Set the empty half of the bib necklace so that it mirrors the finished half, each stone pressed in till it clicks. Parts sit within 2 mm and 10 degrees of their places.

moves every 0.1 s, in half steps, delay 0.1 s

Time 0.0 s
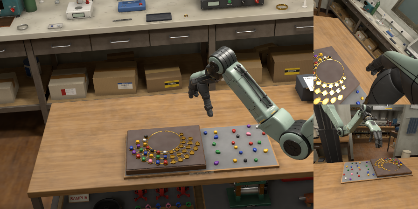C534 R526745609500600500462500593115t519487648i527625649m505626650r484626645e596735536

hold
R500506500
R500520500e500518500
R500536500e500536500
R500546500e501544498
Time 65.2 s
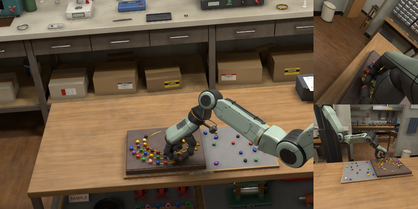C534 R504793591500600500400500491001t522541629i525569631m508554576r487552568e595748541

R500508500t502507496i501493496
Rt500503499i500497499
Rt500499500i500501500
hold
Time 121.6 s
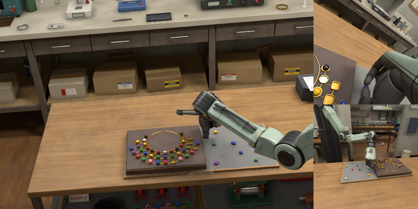C534 R531793623501600500526499597000t522542629i525568631m508554576r486552567e593747539

R441494471499472502500
R450498476499478502500
R459502481502482501500
R472506487502486501500
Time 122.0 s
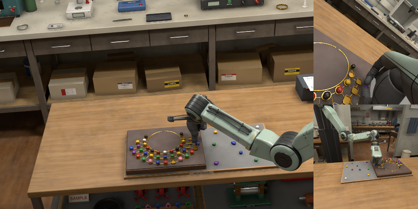C534 R518792618501600500506500600000t522542629i525568631m508554576r486552567e589746536

R485510493499492502500
R494508498
R498502499
hold
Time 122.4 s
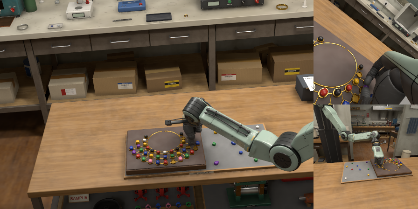C534 R515793616500600500501500600000t522542629i525568631m508554576r486552567e588746536

hold
R500502500500504500500
R498504499500506500500
R498506499500504500500
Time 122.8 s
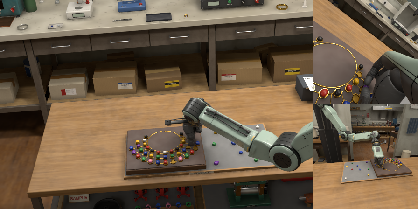C534 R515794616500600500503500600000t522542629i525568631m508554576r486552567e588746536

R498508499t501508497i501492496
Rt500503499i500497499
R500502500t500499500i500501500
hold
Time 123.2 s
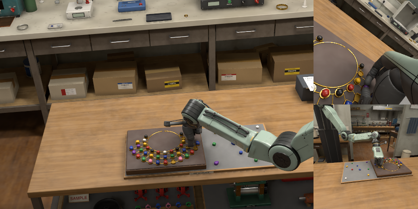C534 R515795616500600500504500600000t522542629i524568632m508554576r486552567e587746536

Rt500498500i500501500
Rt500497500i500504500m500499503r500499502
Rt500498500m500499507r500497507
Rt501500499i500503499r500497508
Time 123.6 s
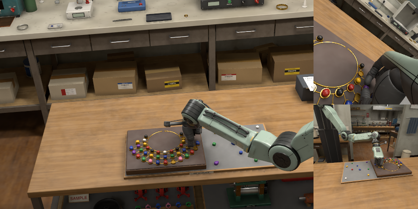C534 R515795616500600500504500600003t522540629i524571632m508553577r486551568e587746536

R500498500m500500507r500497508
R500492500m500500507r500499506
R500486500t500503500i500498500m500500507r500500505
R503488500t500505500i500495500
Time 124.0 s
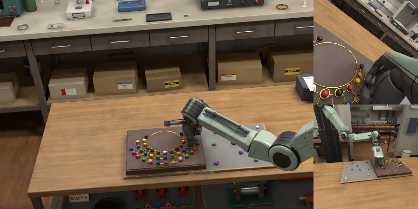C534 R515794616500600500504500600004t522540628i524573631m508553587r486548578e587746536

R506494499m500500502
R506500499t500504500i501495500
R504502501i501495500
R502504501t500503500i501495500
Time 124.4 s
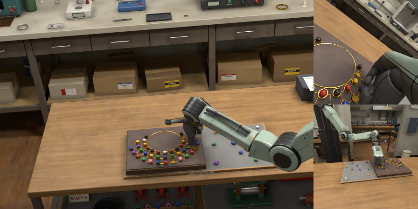C534 R515793616500600500504500600000t522545628i525567631m508553590r486549580e588746536

R500506500t500503500i500496500
R501510498t500504500
R501514498t500499500
R503518497t500502498i500496498m500500499r500500499
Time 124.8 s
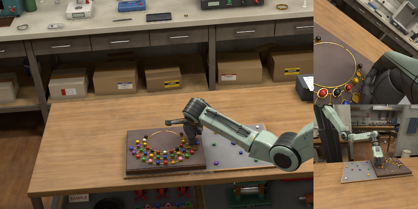C534 R515794616500600500504500600000t522547629i525564631m508553590r486549580e588746536

R503524497t501506497i501493497m500499496r500500496
R503528497t501509496i502491495
R504530495m500500496r500500496
R504530495m500500496r500500497
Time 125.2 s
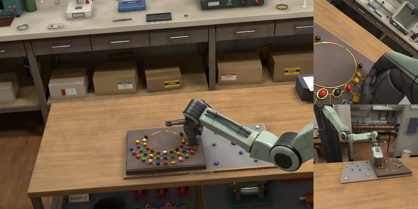C534 R516795616499600501504499600000t523548627i526563629m508552586r486549576e588746535

Rm500500496r500500497
Rm500500496r500500497
R502528494m500500496r500501497
R504524495t501507498i501492497r500501497
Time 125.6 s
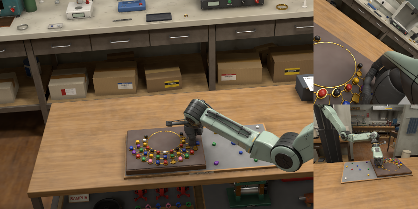C534 R516795616498600501504499600000t523548626i526563629m508552581r486549573e588746535

R509504495498502496500t500503499i500496499m500500501r500500501
R521486497498506496500t499495501i498505501m500500506r500499505
R543486505500514497500t499490502i497512501m500500508r500499507
R564494511500520500500t500490502i498512501m500501508r500500507
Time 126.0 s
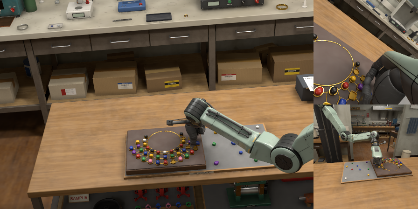C534 R519793616500600500508500600000t522546627i526564629m508552583r487549574e589747535

R573510512500524500500m500500504r500500504
R569518514500524500500m500500502
R556524510500520500500m500500501
R542524506500514500500
